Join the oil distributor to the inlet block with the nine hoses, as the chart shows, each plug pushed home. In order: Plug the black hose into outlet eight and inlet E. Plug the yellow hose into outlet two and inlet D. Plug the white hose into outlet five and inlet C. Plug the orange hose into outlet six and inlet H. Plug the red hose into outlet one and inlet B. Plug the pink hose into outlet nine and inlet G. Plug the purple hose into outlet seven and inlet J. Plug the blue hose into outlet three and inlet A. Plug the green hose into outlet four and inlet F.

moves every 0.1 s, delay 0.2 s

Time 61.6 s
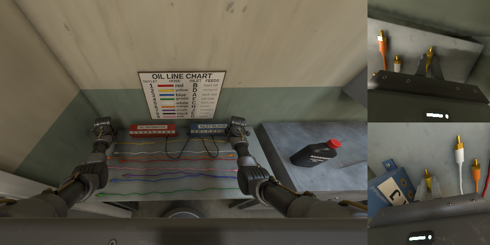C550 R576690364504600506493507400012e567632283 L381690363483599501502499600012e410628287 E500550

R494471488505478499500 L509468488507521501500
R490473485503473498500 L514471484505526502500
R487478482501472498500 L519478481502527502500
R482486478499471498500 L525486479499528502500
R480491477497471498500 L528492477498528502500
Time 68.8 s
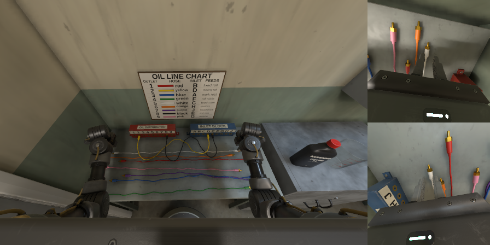C550 R585681346508599510501510400021e575640265 L390680345486599511507490599021e414640265 E500550

R500521500495498499500 L498521500495497500500
R500513500 L499514500498498500500
R500507499 L500507499
L500502500
hold
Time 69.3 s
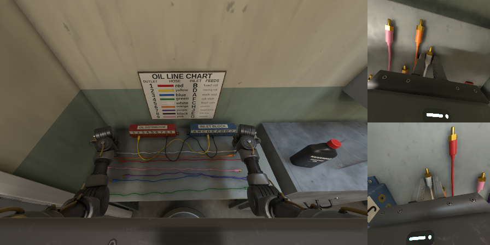C550 R585691345508600500505500400021e574639268 L390691344486599499499500600021e413638269 E500550

hold
R500500500500500500479 L500500500500500500479
R500500500
hold
hold
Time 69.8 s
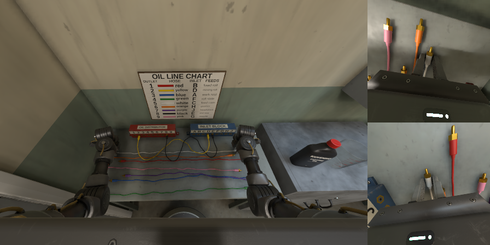C550 R585692345508600500505500400020e574639268 L389692345486599500499500600021e414638269 E500550

hold
hold
R498487502502498500500 L502487502502503500500
R496475503504494500500 L505473504504506500500
R491466503506485500500 L511464504507515501500
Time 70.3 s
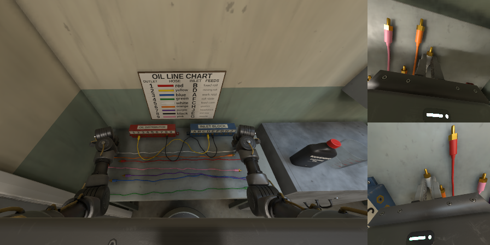C550 R585690346508600501506501400012e574639268 L390690345486599501501499600012e413638269 E500550

R485465501507477499500 L518464501507523502500
R475471498504472498500 L529472497504529502500e514508485
R466479493501470498500e486504493 L539481495500530502500e518507488
R460489491498470498500e482504493 L545491493498531502500
R458495491498470498500 L547496492497531502500
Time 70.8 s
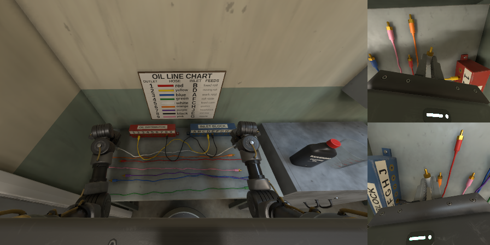C550 R577676346508599512538508408012e573640265 L399675345486598514534491594012e415640264 E500550

R457498493497471498500 L546499494497530502500
R456499496497470498500 L547499498498530501500
R457501502497470499500 L546500504498530501500
R458503509498471499500 L546502510497530501500
R460504516498471499500 L544504517497531501500
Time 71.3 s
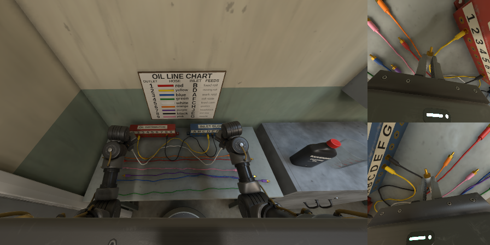C550 R555674343506599512580502440012e565642263 L423673343491598517578497562012e425643260 E500550

R463506521498470499500 L541506523497531500500
R467511525498470500500 L537511526498530500500
R472516526498472500500 L531516528498528500500
R483520526499482501500 L518521527499519500500
R493522525 L508523527
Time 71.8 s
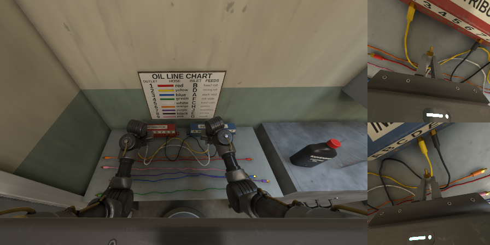C550 R536678353502600509599499489012e555638273 L444677352498599515599501513012e435640268 E500550

R499517523 L501518524501502499500
R500509519 L499509519
R501502511 L498502511
L499500503500499500500
hold
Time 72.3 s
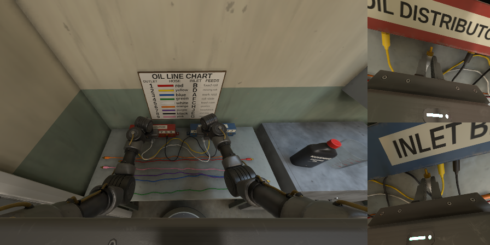C550 R533685364500600509600500500012e553631285 L447686364500599514600500500012e436635280 E500550

hold
R500500500
hold
hold
hold
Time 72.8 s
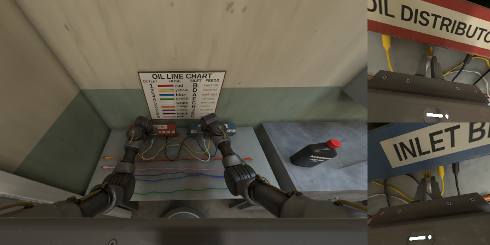C550 R534685365500600509600500500012e554631285 L447685364500599514600500500012e436635280 E500550

R500500502 L500500504
R500500506 L500500508
R499500510 L500500512
R499500513 L499500513
R499500514 L499500515
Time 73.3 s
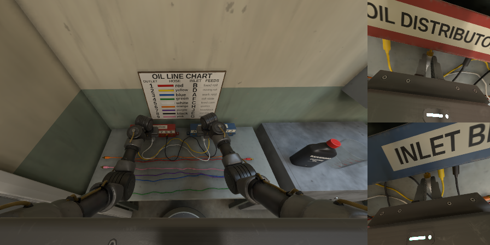C550 R534685367500600509600500500012e554630286 L447685367500599514600500500012e436634282 E500550

R499500517 L500500517
R499500516 L500500516
L499500515
R499500505 L500500506
R500500499 L500500500
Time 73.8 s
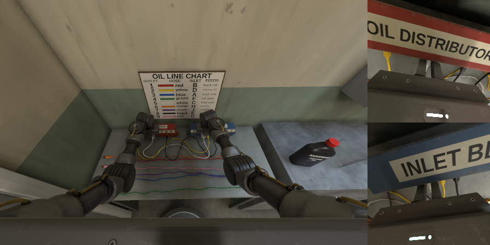C550 R533686372500600507600500500012e553625294 L447686372500599512600500500012e436631290 E500550

R500500498 L500500499
hold
hold
R500500499500500500510 L500500500501500500510
R500500499500500500509 L500500500501500500509
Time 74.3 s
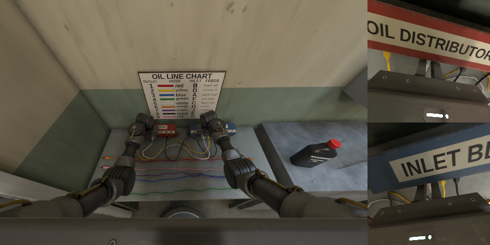C550 R534685370500600509600500500012e553627290 L447685370500599514600500500012e436632286 E500550

hold
hold
R500498499 L500498499
R500490499 L499488499
R501480497500501500500 L498477497500498500500
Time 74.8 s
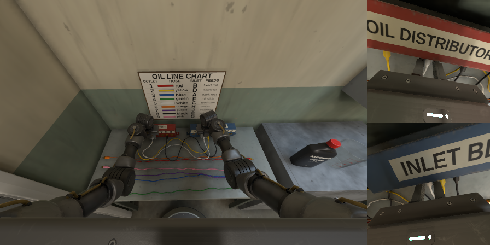C550 R534685370500600509600500500021e553627290 L447685370500599514600500500021e435632285 E500550

R509473490500506500500 L488473492500490500500
R519473482500512500500 L476476485500481499500
R528483477500518501500 L465485481500475498500
R531494475500523502500 L460493479501473498500
R531500476500526502500 L457500479501472499500
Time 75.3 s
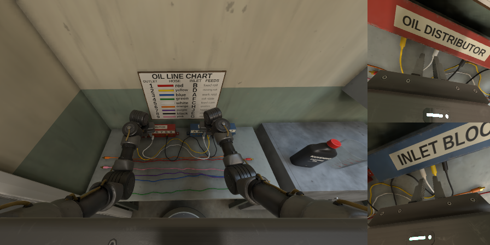C550 R538675365500600509599501489021e553630285 L440675366499599515598499518021e435634282 E500550

R529501479500526501500 L457501480501472499500
R527501480500527501500 L456501480501471499500
R524501482500526501500 L457500479501471499500
R523500482501526501500 L456500479501472500500
R522500483501526501500 L457500480502472500500
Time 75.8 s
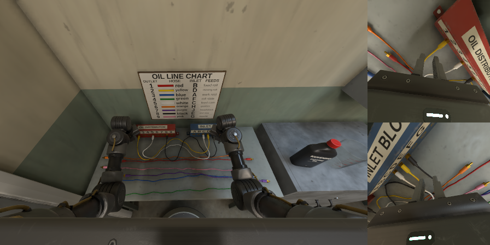C550 R553674353501599510584504446021e559637273 L418674356494599515577495563021e427638273 E500550

R522502484501526501500 L457500479502472500500
R521503485501526501500 L456501479502472500500
R520504485502525501500 L457504480501472500500
R519506486502525500500 L459507481501472500500
R519508487501526500500 L463509484502475500500
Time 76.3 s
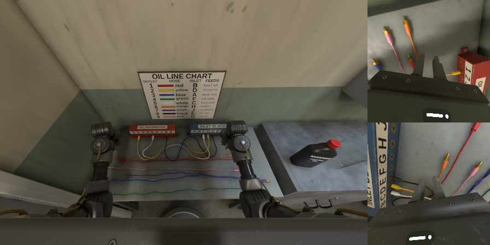C550 R564675345504599511551507414021e567641265 L396675345488598514537492592021e417640265 E500550

R518510489501525500500 L469511487502479501500
R514510491501518500500 L477510490501487501500
R511509492501511500500 L483508493500493501500
R506506496 L491505497500498500500
R503502499
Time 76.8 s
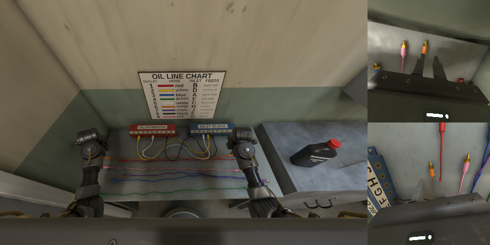C550 R573680338508599511513510401021e574642257 L379680338483598510502490599021e410640260 E500550

R500500500500500500500 L500500500
R500500500
hold
R500507499498500500500 L500506499498500500500
R500518499494500500500 L500518497494499500500
R501524500492500500500 L500524497492498500500
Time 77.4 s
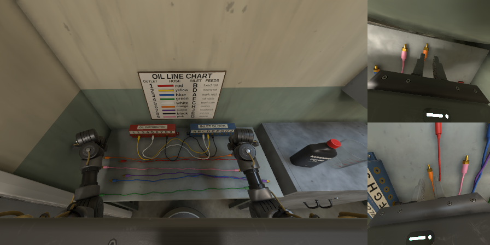C550 R573681338508599511512510401021e574643257 L378680338483598510502490599021e410640260 E500550

R501523501493500500500 L500523498493499500500
R500517501496500500500 L500517499
R500511499 L501511498499500500500
R500505499 L500505499
hold
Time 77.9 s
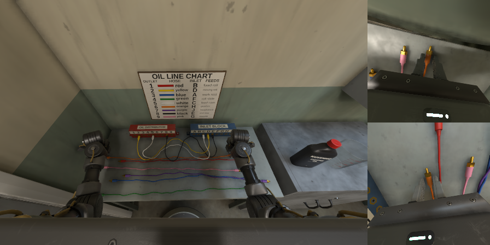C550 R574690338508600501512500401021e572642260 L378690337483599500500500600021e409639262 E500550

hold
hold
R500500500500500500479 L500500500500500500479
hold
hold
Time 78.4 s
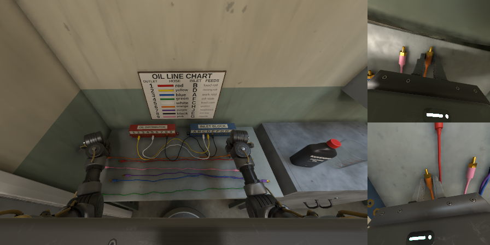C550 R574692338508600501512500401021e572642260 L378692337483599500500500600021e410639263 E500550

hold
hold
hold
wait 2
R500489502501498500500 L503487502502502500500
R500479503503494500500 L507473505504505500500
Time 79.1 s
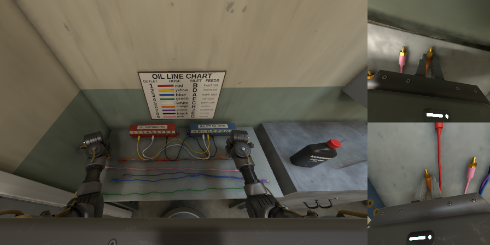C550 R574692338508600501512500401012e572642260 L378692337483599500500500600012e410639263 E500550

R500476504504486500500 L516463507506514501500
R501481503503477499500 L526462509507523502500
R501483504503473499500 L540473511504529502500
R500484506502472499500 L551486512500530502500
R500485509501471498500e489500504 L558496513498531502500
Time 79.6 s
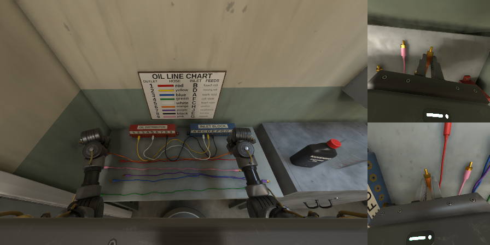C550 R574683340508599508535504406012e572642259 L386677340483598513523491597012e412641259 E500550

R499487511500471498500 L558500513498531502500
R499490513499472498500 L558502513497531501500e525502507
R499493515498472499500 L558501512497531501500e526501509
R500497516498472499500 L558500512498531501500
R500501517498471499500 L558500512498531501500
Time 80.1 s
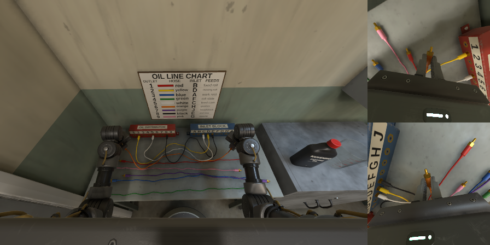C550 R573676344506599512573504432012e568642262 L412675345487598518567496575012e419642260 E500550

R500504517498471499500 L557501511498531501500
R500505516498472499500 L556502512498530500500
R499508516498472499500 L555507515498530500500
R500512515498475499500 L549512519498528500500
R500517518499484500500 L531519522498519500500
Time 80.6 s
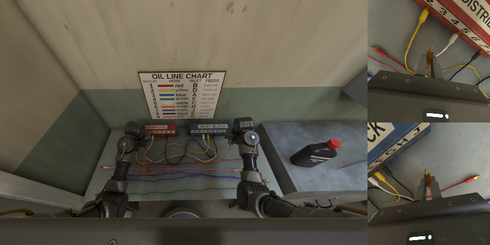C550 R574677353502600510597501476012e564638272 L441676351495598519596500529012e432641266 E500550

R500519522 L513523525499509499500
R499514521 L502518523
R500507518 L499509520
R499502510 L498502511
hold
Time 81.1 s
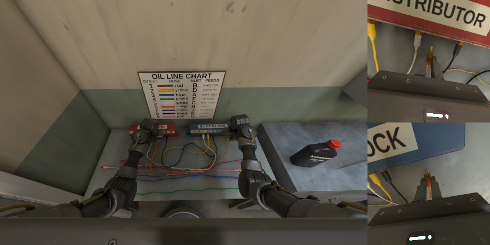C550 R573685363500600508600500500012e568632282 L455685363500599517600500500012e438636279 E500550

hold
hold
L500500500
hold
hold
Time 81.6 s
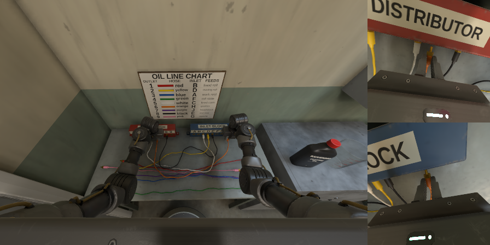C550 R573686365500600508600500500012e568632284 L455685365500599517600500501012e437635280 E500550

hold
R501499503 L500500504
R501499507 L499500508
R500500511 L499500511
R500501513 L500500512
